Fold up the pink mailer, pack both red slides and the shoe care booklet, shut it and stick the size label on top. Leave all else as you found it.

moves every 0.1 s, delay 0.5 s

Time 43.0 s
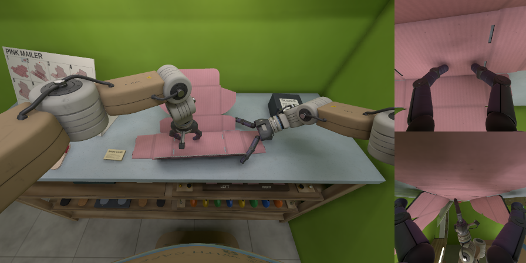C550 R538629346415553496505500400126t500398626i500603628e600559295 L490628348501596528400501502045t500530646i500469647e446548302 E500550

R507493500t500513510 Lt500501500
R506494499t500512508
R504495499t500500499i500496503
R502497499t500502500i500489508 Lt500501501i500489503
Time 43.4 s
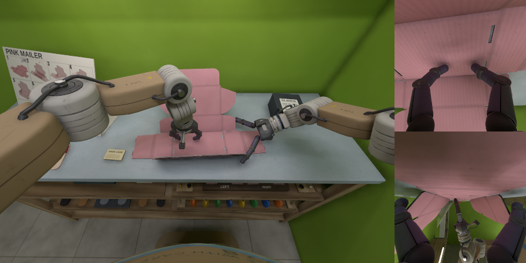C550 R539629346415553496505500400126t500401629i500603628e600559295 L490628348501596528400500502045t500530646i500468646e446548302 E500550

R501498499t500506502i500482512
R500498498t500512506i500480512
R498498497t500511505i500483509
R497498498t500515507i500480507 Lt500502501
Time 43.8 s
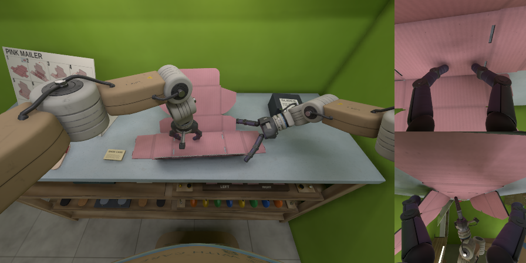C550 R542626346415553496505501400126t500416640i500602628e602557295 L490628348501596528400500502045t500531646i500469646e446548302 E500550

R496499499t500514506i500484505
R495499499t500512505
R494499499t500518503i500482506
R493499498t500517501i500481507
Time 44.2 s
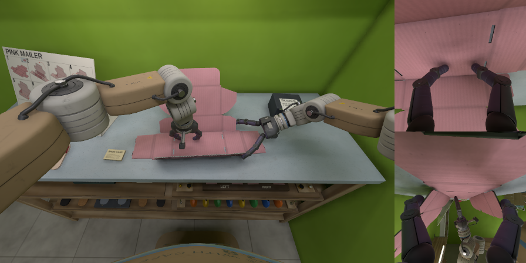C550 R542626346415553496505500400126t500422642i500585640e602557295 L490628348501596528400500502045t500531646i500469646e446548302 E500550

R490499498t500516500i500480507 Lt500502501
R487499498t500511499i500483504 Lt500503501i500488503
R484499498
R479499498t500503499i500492500
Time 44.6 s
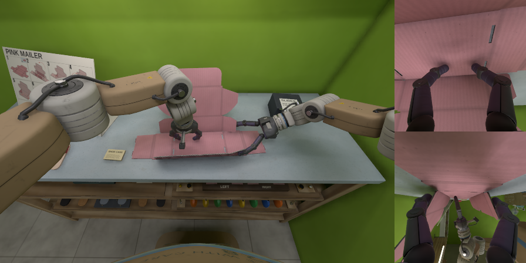C550 R541626346415553496505500400118t500435648i500570645e602557295 L490628348501596528400500501045t500531646i500469646e446548302 E500550

R475499498t500498499i500500499
R472498498t500500499i500498498
R472499498t500504499i500494498
R473499497t500508499i500491498 Li500487503
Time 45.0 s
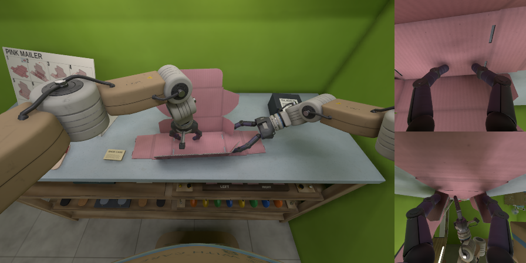C550 R537626346415553496505500400083t500453649i500553652e602557295 L490628348500596529400500501045t500531646i500469646e446548302 E500550

R477499498t500508498i500490497
R485499499t500506499i500486496
R493499499t500498500i500494498
Rt500493501i500503500 Lt500504501
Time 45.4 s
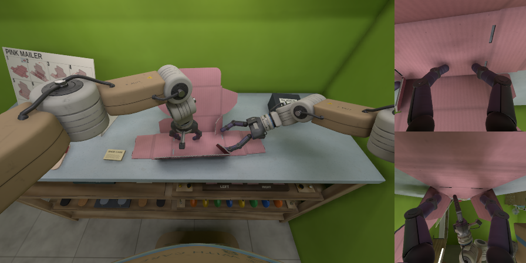C550 R528626345415553496505500400077t500454647i500548651e599558296 L490628348501596528400500501045t500531646i500470646e446548302 E500550

Rt500491501i500510501 Li500487503
Rt500492500i500512500
Rt500493500i500510500
Rt500494500i500509500
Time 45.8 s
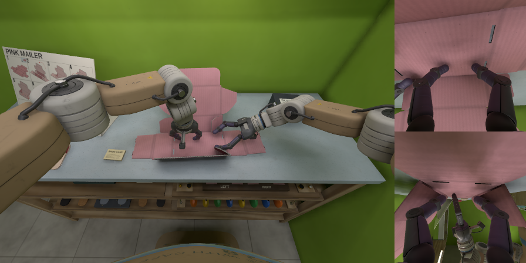C550 R521626345415553496505500400052t500464646i500533647e596559297 L490628348501596528400500502045t500531646i500469647e446548302 E500550

Ri500507500
R506499499t500496500i500506500 Li500486503
R517499500t500495500i500507500
R530498501t500494500i500508500
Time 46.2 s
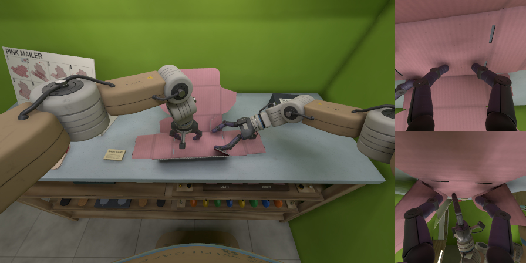C550 R520626345415553496505501400067t500456646i500540647e596559297 L490628348501596529400500502045t500531646i500469647e446548302 E500550

R539497502t500494500i500507500
R543494502t500495499i500506499
R541491502t500498499i500503499
R529492502
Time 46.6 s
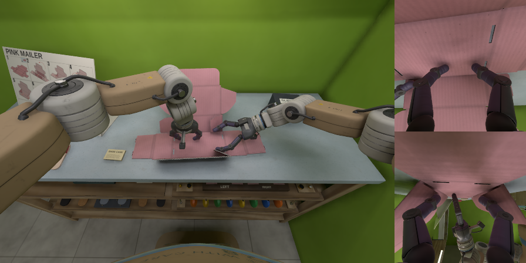C550 R523626345415553496505500400078t500452646i500546647e596559297 L490628348501596529400500502045t500531646i500469647e446548302 E500550

R512496501
Li500485502
hold
hold
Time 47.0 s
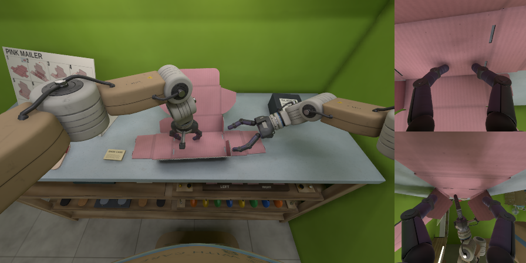C550 R539624346415553497504501400092t500445646i500554647e602557295 L490628348501596529400500502045t500531646i500469647e446548302 E500550

hold
R502497499t500509500i500492500 Lt500505501
R506495499501499499500t500514500i500487500
R509494498505498498500i500487500 Li500485503
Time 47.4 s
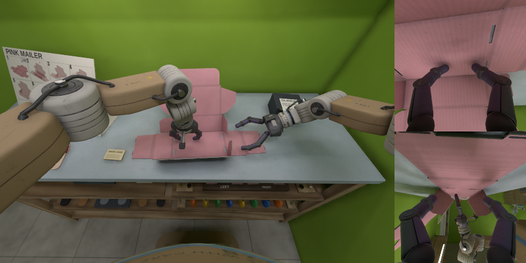C550 R545623346415553496505501400093t500445646i500554646e604555294 L490628348501596528400500502045t500531646i500469646e446548302 E500550

R511493498511495496500i500488500
R512492498520491493500i500488500
R512492498527488490500t500502500i500488500
R512493498529485489500t500509500i500488500
R512494499528484488500t500512500i500488500
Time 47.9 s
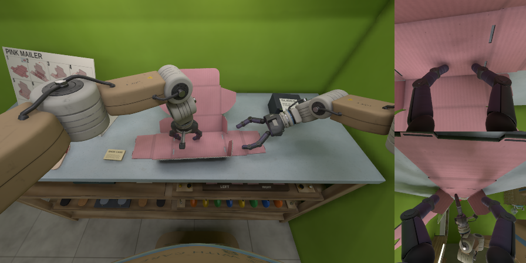C550 R546622346416553496505501400079t500453646i500548646e605554294 L490628348500596528400500501045t500531646i500469646e446548302 E500550

R512496499528483486500t500512500i500489500e509474494
R513498499527482485500t500511500i500495500e507477496
R512500500525481485500t500504500i500499500e504485497
R512502501524481484500t500503499i500493498e503490496 Li500484503
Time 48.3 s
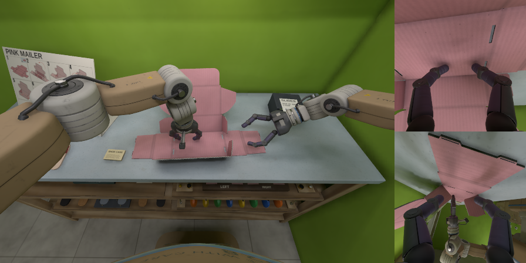C550 R552620346421562502518526405058t500459646i500534646e612548291 L490628348501596528400500502045t500531646i500469646e446548302 E500550

R511504501524480483500t500504500i500498500e504493498
R510505501523479483500t500504500i500494499e503496498
R510506501521478482500t500509498i500488496e501497500
R509506501519478481500t500501500i500498500e499496502
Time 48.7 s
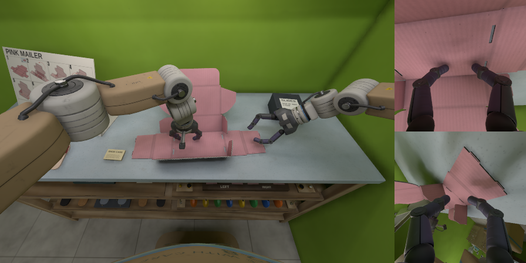C550 R557619346433573511547554431032t500473646i500522646e617538288 L490628348501596529400500502045t500531646i500469646e446548302 E500550

R507505501515482484500t500499501i500505502e499501501
R505504500510488489500e501504500
R502501500505494494500t500499501
R499499499i500502500
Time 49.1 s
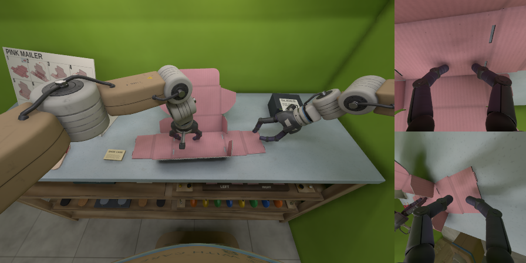C550 R563622347446582521576558469024t500478645i500518646e619535287 L490628348501596529400500502045t500531646i500469646e446548302 E500550

hold
hold
R499503500499500500500
R499506500498499500500 Li500483503
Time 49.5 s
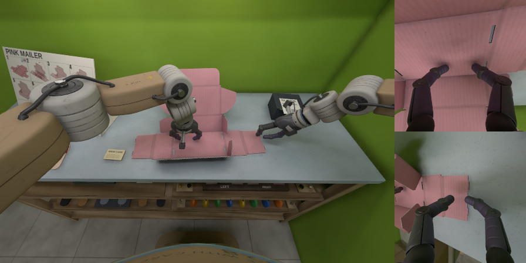C550 R567624348459587527591542503022t500480646i500518646e619535286 L490628348501596529400500502045t500531646i500469646e446548302 E500550

R498506499
R498505499
R495503499
R493501499
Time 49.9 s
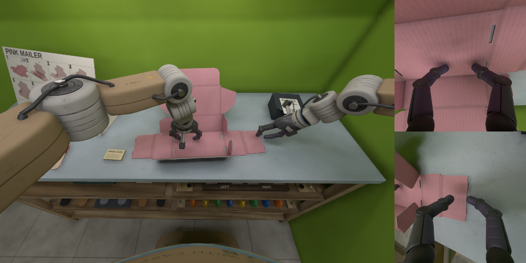C550 R567624348460587528591540505024t500480646i500520646e619534286 L490628348501596529400500502045t500531646i500469646e446548302 E500550

R491499499
R491498499
R493496499500500502500i500500501
R495495499500500504500
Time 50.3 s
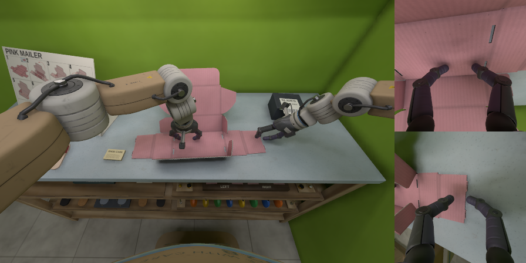C550 R567627348460588526591540505024t500480646i500520646e618536288 L490628348501596528400500502045t500531646i500469646e446548302 E500550

R497494499501501506500i500495500
R497492499502501506500i500493499
R496488499503501508500i500491498
R494485499503501511500i500490497
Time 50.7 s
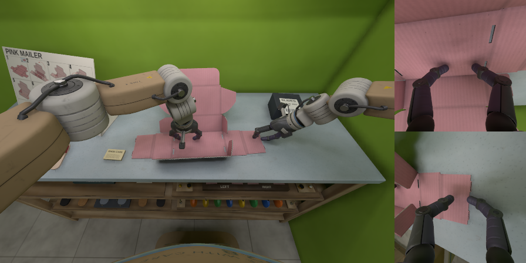C550 R564627348460588526592540505026t500480646i500522646e616536289 L490628348501596529400500502045t500531646i500469646e446548302 E500550

R491483499503501511500i500487497 Li500482503
R487482499503501508500i500484496
R483481498502501507500i500481495
R479482498502501507500i500477495
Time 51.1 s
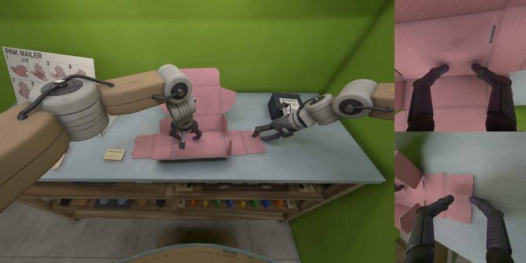C550 R563625347455585527589545504030t500479646i500526648e619537286 L490628348501596528400500502045t500531646i500469646e445548302 E500550

R475484498503500506500i500474494
R473487497503500505500i500473494 Lt500502501i500479503
R472493497502501504500i500478495 Lt500501501
R478496498502502501500i500495500 Lt500500501i500478503
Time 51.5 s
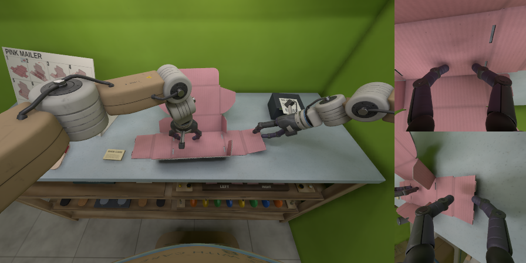C550 R562619347447578532583555504036t500479646i500532649e623537282 L489628348501596529400500501045t500532646i500470646e445548302 E500550

R487499498501500492500i500509503
R494505499500499482500i500514505
R496510500499499474500i500512503e462477530 Lt500500501i500478503
R497511500498499473500i500507502
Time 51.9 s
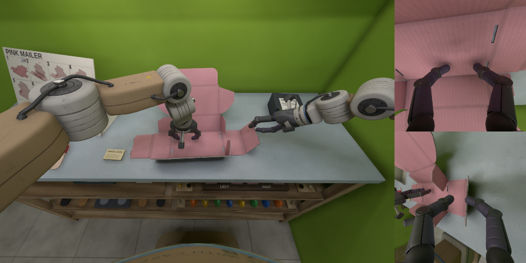C550 R554612347443574536580559505016t500479646i500512643e624536281 L489628349500596529400500501046t500534646i500471646e445548302 E500550

R498506500499499481500
R499501499499500492500 Li500478502
Lt500500499i500478502
Lt500500499
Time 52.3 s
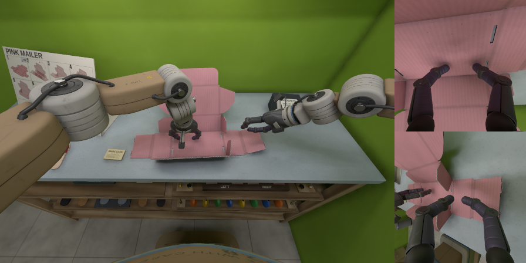C550 R549613347452580537587550505017t500480646i500513645e619534286 L489628348500596529400500501046t500533647i500470646e446548302 E500550

R501499500 Li500477502
R506497500502501502500 Lt500499500
R513495500504501504500
R520494499505502507500 Lt500498501i500476502
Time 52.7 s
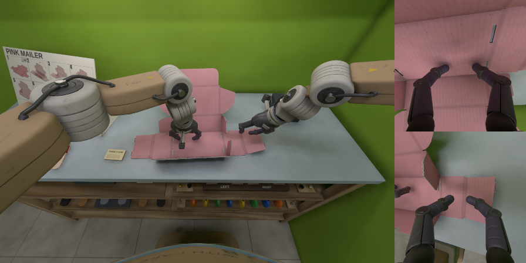C550 R549617347474590535596526506023t500480646i500519647e608528294 L490628348500596529400500501046t500532647i500470647e447548302 E500550

R524494500505502508500 L502509497
R527497500505502509500
R527502500505501510500
R527510500503501509500 Li500476502
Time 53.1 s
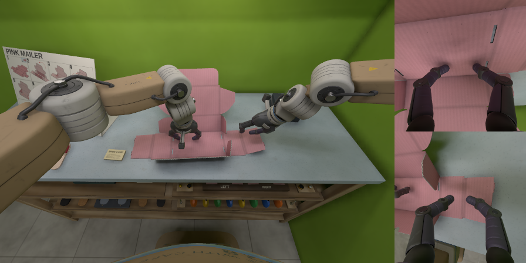C550 R550616347473589536596527505023t500480646i500519647e609528294 L490628348501596528400500501046t500533646i500470646e446548302 E500550

R523516501500500509500
R510515501497498512500 Lt500498500
R498511501494497515500
R492506500495497511500
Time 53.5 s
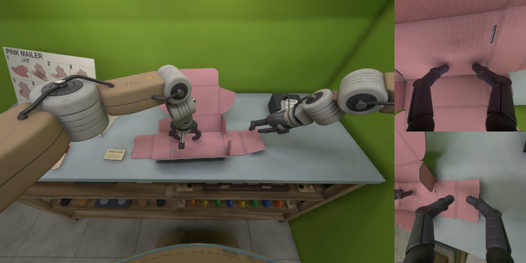C550 R559614347465583543593537505023t500480646i500519647e621531285 L489628348500596529400500501046t500532646i500469646e446548302 E500550

R489504499
R489501499 Li500475502
R491499499
R492493499
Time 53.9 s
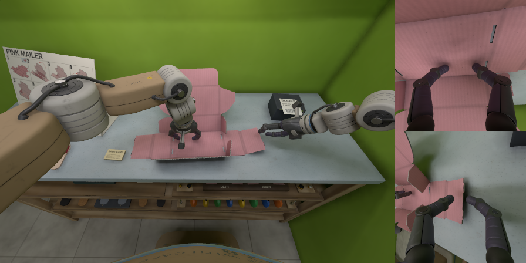C550 R567620348453577543586550505023t500480646i500520647e628538277 L489628348500596529400500501046t500532646i500469646e446548302 E500550

R490489498
R489487498i500497499
R487487499i500495499 Lt500497500
R484486498i500494499
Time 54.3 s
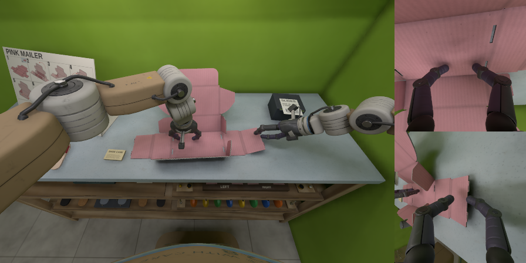C550 R564622348444574538581558505024t500480646i500520647e627541279 L489628348500596529400500501046t500532646i500469646e446548302 E500550

R481487498i500494499 Li500474502
R478489498i500494500 Lt500497499
R477491497i500495500
R478494497e491494510
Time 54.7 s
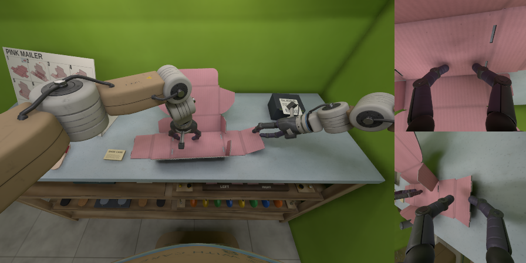C550 R561619347445574539581558505028t500480646i500524647e626539279 L489628348500596529400500501046t500532646i500470646e446548302 E500550

R480495498500500499500i500500501e490494511
R487500499500500493500
R493506499499499485500i500500501
R496510499498498477500i500500501 Lt500499500
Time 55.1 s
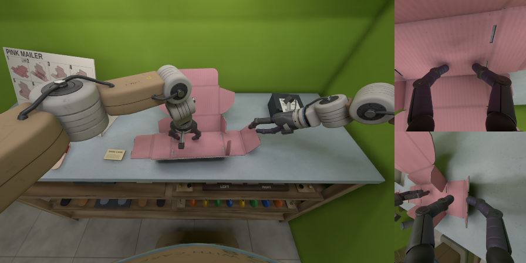C550 R555613348445574539581558505022t500479646i500518645e625537281 L489628348500596529400500501046t500532646i500469646e446548302 E500550

R497511500497499473500i500501501 Li500473502
R498506500499500481500
R499501500500500492500 Lt500499501
Ri500499499 Lt500500501
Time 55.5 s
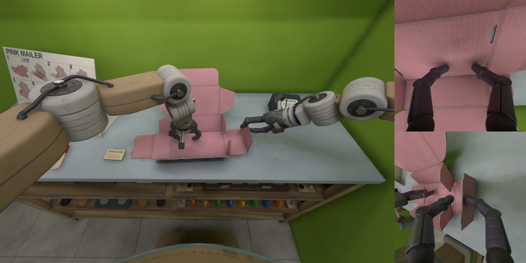C550 R548612347448576538584555505022t500479646i500518646e621534285 L489628348501596529400500501045t500531646i500469646e445548302 E500550

hold
hold
Ri500498499
R500500499t500505500 Lt500501501
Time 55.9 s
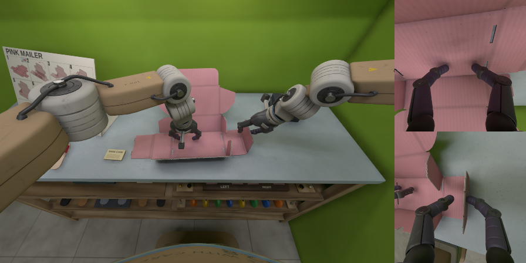C550 R548616347473590535596527505024t500479646i500520648e607528295 L490628348501596528400501501045t500530645i500469646e446548302 E500550

R503501500500500498500i500499500
R505503500499500497500t500505500i500499500
R506503500499500497500t500505500
R505503500499499497500t500505500 Lt500502500
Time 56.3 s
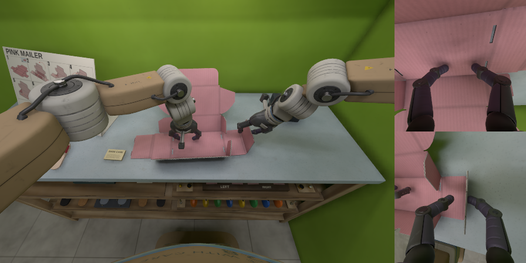C550 R548617347474590535597525505025t500479646i500521647e606528295 L490628348500596529400500501045t500530646i500469646e446548302 E500550

Rt500505500
R500498500500500499500t500505500
R499493499500500498500t500505500
R497488499500500497500
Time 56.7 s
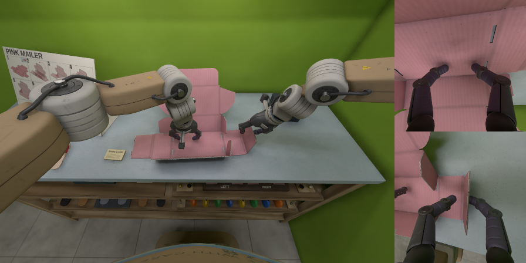C550 R549618347477591534597523505020t500485646i500521647e605528295 L490628348500596529400500501045t500531646i500469647e446548302 E500550

R494484499500500496500t500503498i500493498
R490481499500500495500t500506496i500485495
R482477498501500493500t500511494i500478491 Lt500502501
R475476498501500491500t500510494i500480491
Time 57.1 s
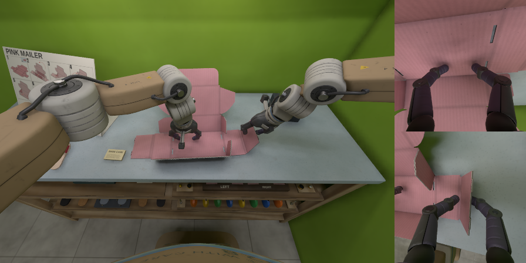C550 R551618347479592534598520505013t500491646i500521647e605527296 L490628348501596529400500501045t500531646i500469646e446548302 E500550

R467477497500501490500t500510495i500483493
R460480497500501490500
R458487496500500491500 Lt500503501
R464493496501500492500e445494501
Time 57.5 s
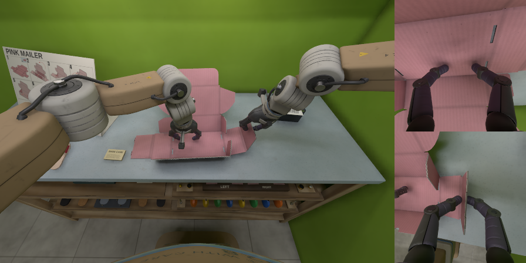C550 R548611347485593534599514506001t500497644i500514645e600523297 L490628348501596529400500501045t500531646i500469646e446548302 E500550

R476497497501500494500t500511494
R496500498500500499500
R521503500499500507500
R541506501499500514500
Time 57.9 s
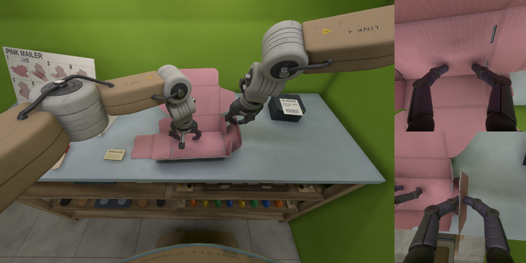C550 R534603346498594535600500505000t500497644i500512644e582515300 L490628348501596529400500501046t500531646i500469647e446548302 E500550

R549512502499500517500
R542513501499499516500
R523508500499500510500 Lt500504500i500475501
hold
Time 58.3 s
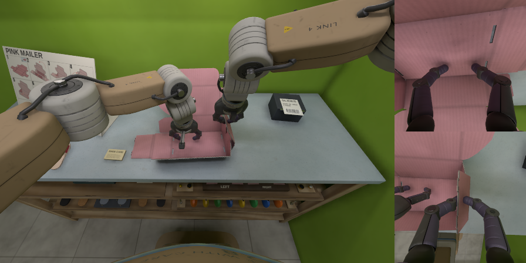C550 R528601346503593535600494505000t500496644i500512644e567513300 L490628348501596529400500501046t500530646i500468647e447548302 E500550

R499499499500500500500
Lt500503501
hold
L500499499500500500500i500476502
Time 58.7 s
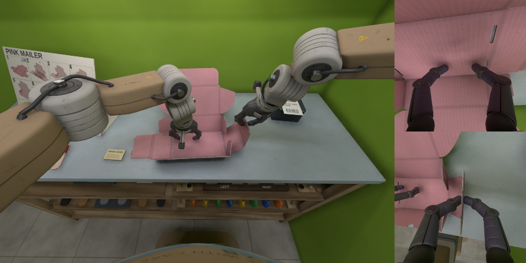C550 R544606347483593534599516505000t500498644i500512645e595518298 L490628348501596529400500501046t500531646i500468647e445548302 E500550

hold
Lt500500501i500486500
Lt500498500i500501500
Li500506500
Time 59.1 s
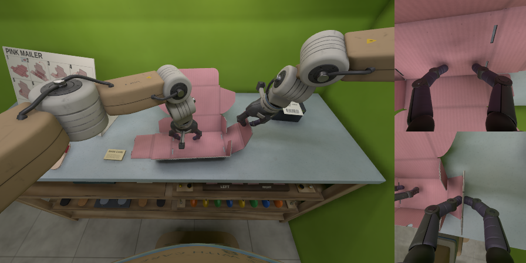C550 R545606347482592534598517505000t500498643i500512645e599519297 L490628348501596529400501501047t500531646i500468646e446548302 E500550

L499498498500500499500t500497499i500511500
Li500515500
Li500515499
Li500512499
